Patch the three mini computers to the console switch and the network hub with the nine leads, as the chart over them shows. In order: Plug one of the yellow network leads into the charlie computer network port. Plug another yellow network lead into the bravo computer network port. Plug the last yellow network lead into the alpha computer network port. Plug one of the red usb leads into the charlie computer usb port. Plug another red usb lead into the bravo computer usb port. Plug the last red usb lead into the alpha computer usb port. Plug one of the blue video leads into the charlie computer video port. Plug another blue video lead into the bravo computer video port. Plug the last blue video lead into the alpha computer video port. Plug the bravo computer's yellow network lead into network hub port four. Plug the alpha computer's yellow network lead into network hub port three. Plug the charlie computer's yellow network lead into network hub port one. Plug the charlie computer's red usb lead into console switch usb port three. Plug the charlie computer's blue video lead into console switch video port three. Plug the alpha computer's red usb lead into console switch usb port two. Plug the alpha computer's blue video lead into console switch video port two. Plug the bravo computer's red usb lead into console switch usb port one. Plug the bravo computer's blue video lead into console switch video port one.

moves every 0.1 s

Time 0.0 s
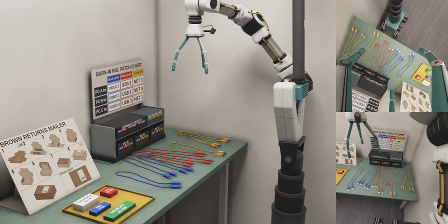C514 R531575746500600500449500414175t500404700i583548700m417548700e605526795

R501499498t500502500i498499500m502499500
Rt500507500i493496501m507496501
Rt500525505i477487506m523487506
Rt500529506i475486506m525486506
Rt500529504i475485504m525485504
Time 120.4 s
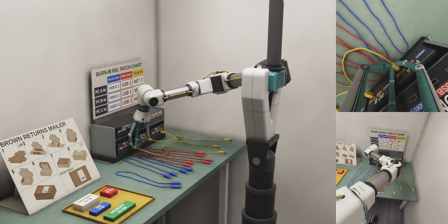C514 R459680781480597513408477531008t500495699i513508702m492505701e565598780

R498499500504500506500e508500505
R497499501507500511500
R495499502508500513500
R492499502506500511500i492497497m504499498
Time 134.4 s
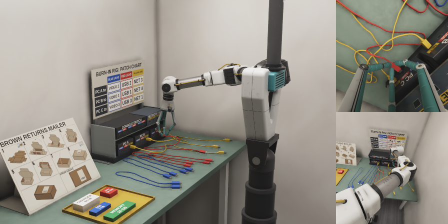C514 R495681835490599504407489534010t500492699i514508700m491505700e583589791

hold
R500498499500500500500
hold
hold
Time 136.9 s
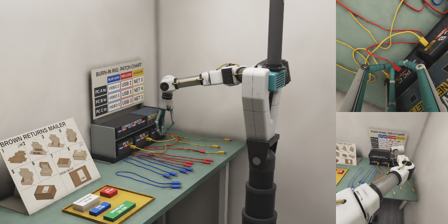C514 R493680837489599504407489534009t500496699i514509701m491506701e581589790

hold
hold
R495498500503500505500
R493498501505500508500
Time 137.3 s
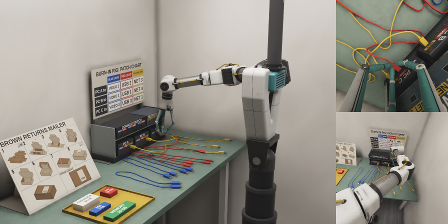C514 R493680837489599504407488534009t500495699i514509701m491506701e581589790

R492498502506500510500
R490497503505500509500
R488497503
R490497502
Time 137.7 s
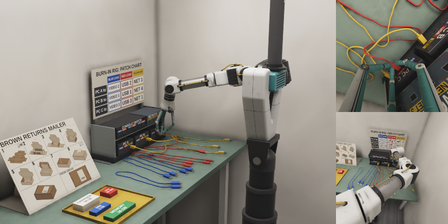C514 R492680838480598509408478534009t500493699i515507701m492504700e587590792

Ri492498498m504498499
Ri487497496m506498498
R493497500i482497494m508498497
R495498499i477497492m512498496
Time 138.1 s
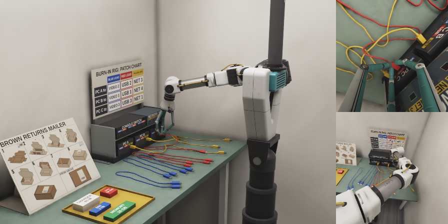C514 R491680838480598510408478534010t500492699i515506701m491503701e587590792

R497498499i474497491m515498495
R498498498i472497490m518498493
R498498499
R498498499
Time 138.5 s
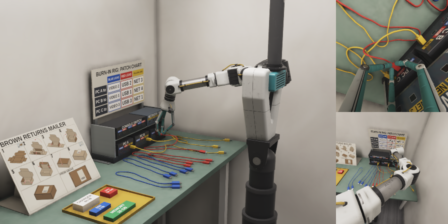C514 R492680837480597510408477533008t500495699i513509701m491504701e589590792

hold
hold
hold
Rt500488501i507504500m496502500
Rt500484501i511506500m495503500
